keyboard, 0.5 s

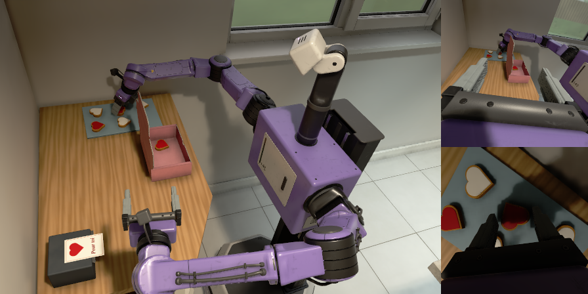R -324 935 1191, -39 91 17, 40 0 92, 64. L -91 657 516, -18 7 98, 98 0 18, 94. Base. Camera 971, 7 68 73, 99 -11 0

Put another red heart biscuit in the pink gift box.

R> a1 f2 w1 x7
